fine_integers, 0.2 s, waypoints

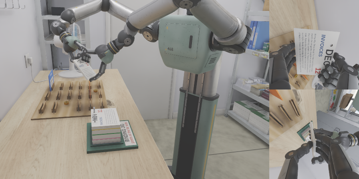R 500 -305 254, -13 79 -60, -60 42 68, 1, tips 0 -11 144, 23 8 147, 0 8 147, -23 7 147. L 525 -243 231, 59 -53 -61, 34 -53 78, 104, tips 0 63 145, 23 -59 147, 0 -58 147, -23 -59 147. Base. Camera 1026 614 485, -65 -68 -34, -73 68 3
50027,-30517,25394,-9311,24961,13110,128,0,-1131,14440,2303,840,14659,0,767,14697,-2303,678,14689,52455,-24282,23104,21596,7543,5463,10389,0,6310,14512,2303,-5860,14698,0,-5849,14654,-2303,-5916,14659,0,0,0

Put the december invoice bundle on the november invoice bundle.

50021,-30508,25393,-9310,24951,13114,314,0,-1237,14442,2303,941,14659,0,866,14700,-2303,774,14680,52441,-24302,23133,21590,7547,5461,8537,0,4935,14649,2303,-5267,14799,0,-4992,14778,-2303,-5198,14766,1,7,1
